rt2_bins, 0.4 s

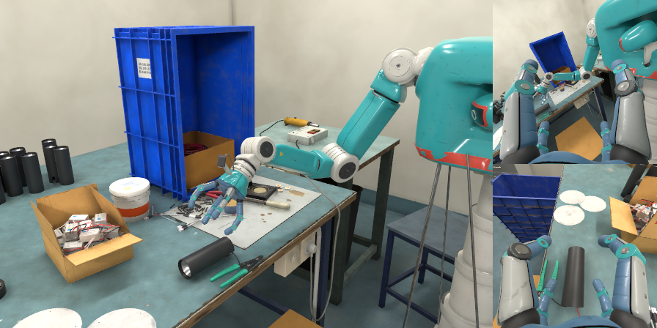R 561 -507 129, 82 -2 -57, -40 -73 -55, 90, tips 0 -52 123, 52 0 123, 0 52 123, -52 0 123. L 412 58 361, -47 -88 -7, -81 40 42, 126, tips 0 73 123, 73 0 123, 0 -73 123, -73 0 123. Camera 1141 85 570, -72 -60 -35, -64 77 -1

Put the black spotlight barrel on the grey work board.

0 138 129 114 131 137 118 73 128 128 128 128 128 128 128 128 128 128 128 128 128 128 128 128 128 128 0 128 128 128 128 128 128 128 128 128 128 128 128
